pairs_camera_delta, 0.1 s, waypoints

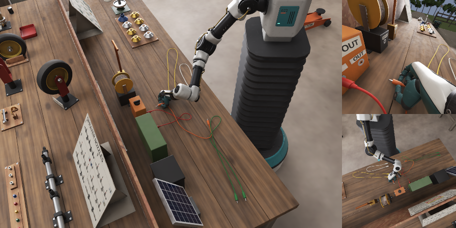R -58 -49 1743, -32 72 62, -40 -70 60, 1, tips 18 34 106, 19 57 108, 6 43 69, -9 40 61, -21 39 55. Base. Camera 1313, -5 -63 -78

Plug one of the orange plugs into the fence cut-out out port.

position x=-1 y=-9 z=-11 rotation rx=+0.0 ry=+0.1 rz=+0.1 grip=-1 thumb thumb_x=+0 thumb_y=+3 thumb_z=-2 index index_x=+1 index_y=-4 index_z=-2 middle middle_x=+0 middle_y=+0 middle_z=-3 ring ring_x=+0 ring_y=+0 ring_z=-2 little little_x=+0 little_y=+1 little_z=-2 | base forward=+0 left=+0 turn_left=-0.1
